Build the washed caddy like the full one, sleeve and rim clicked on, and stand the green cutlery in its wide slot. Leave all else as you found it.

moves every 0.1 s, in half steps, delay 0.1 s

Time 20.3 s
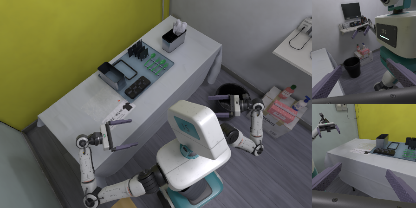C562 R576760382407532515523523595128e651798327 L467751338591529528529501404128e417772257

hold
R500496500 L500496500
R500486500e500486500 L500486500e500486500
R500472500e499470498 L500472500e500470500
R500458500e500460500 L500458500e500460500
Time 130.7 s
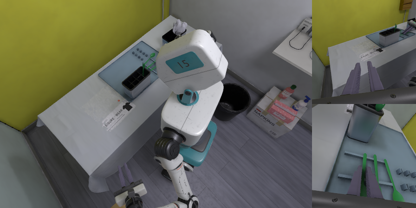C562 R499810503432559456433476571009e582724486 L455742292462544581591500542020e536762250

R500500500500500500497
hold
R500496500
R500480500
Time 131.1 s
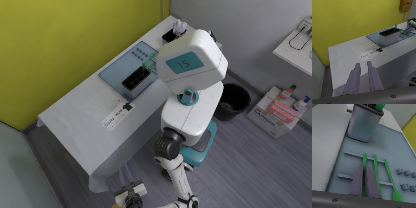C562 R499809503432559456433476571008e583724486 L455742292462544581591500542020e536762250

R500458500
R500432500
R500412500
R502402499502498499500
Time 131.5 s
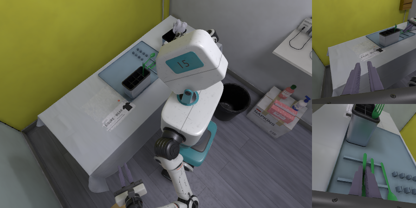C562 R499798503432560457434476571008e590719485 L455742292462544581591500542020e536762250

R502402499502498496500
R499412498509500487500
R500424496517502478500
R497430492521502473500
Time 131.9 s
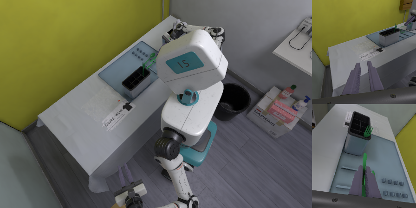C562 R499778503437566460432477569008e598714482 L455742292462544581591500542020e536762250

R495432489521502470500
R489436483521504470500
R486438478522504472500
R485440472522502472500
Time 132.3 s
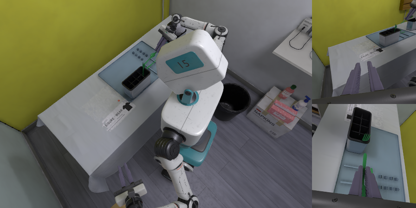C562 R497763500452584474429480567008e595712483 L455742292462544581591500542020e536762250

R482442467522502472500e449466513
R478448462522504472500e437456513
R476452458522504472500
R475458452521504470500
